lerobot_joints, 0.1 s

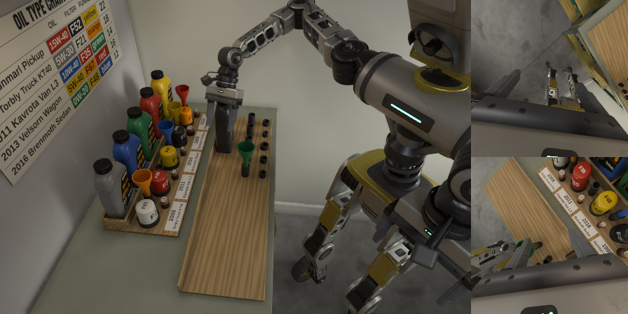R joints 67 108 -81 117 -71 50 -28, 341 -421 205, 38 32 -87, 49 -87 -10, 72. L joints 108 59 -82 124 -69 104 -112, 333 216 354, 0 0 -100, 0 -100 0, 110. Torso joints 479. Base. Camera 690 278 812, -36 -62 -69, -86 50 0
{"right_j1.pos": 66.5, "right_j2.pos": 107.8, "right_j3.pos": -81.4, "right_j4.pos": 116.6, "right_j5.pos": -70.8, "right_j6.pos": 49.9, "right_j7.pos": -27.5, "right_grip.pos": 66, "left_j1.pos": 107.8, "left_j2.pos": 58.9, "left_j3.pos": -82.0, "left_j4.pos": 123.7, "left_j5.pos": -69.0, "left_j6.pos": 103.8, "left_j7.pos": -112.0, "left_grip.pos": 100, "t1.pos": 478.7, "forward.pos": 0.0, "left.pos": 0.0, "turn_left.pos": 0.0}

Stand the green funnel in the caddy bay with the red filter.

{"right_j1.pos": 70.0, "right_j2.pos": 113.1, "right_j3.pos": -90.3, "right_j4.pos": 124.0, "right_j5.pos": -63.9, "right_j6.pos": 44.2, "right_j7.pos": -47.6, "right_grip.pos": 66, "left_j1.pos": 107.9, "left_j2.pos": 58.9, "left_j3.pos": -82.0, "left_j4.pos": 123.6, "left_j5.pos": -68.9, "left_j6.pos": 103.9, "left_j7.pos": -112.0, "left_grip.pos": 100, "t1.pos": 478.0, "forward.pos": 0.0, "left.pos": 0.0, "turn_left.pos": 0.0}
